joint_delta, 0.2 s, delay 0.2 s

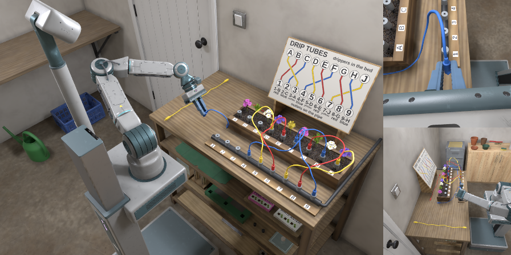R joints -82 68 -88 123 -147 -57 64, 432 18 162, -3 -65 -76, -100 -5 8, 12. Torso joints 573. Base. Camera -358 -851 1149, 46 57 -68, 72 -69 -9

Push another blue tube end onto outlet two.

R528663568624592812425488 B500500500
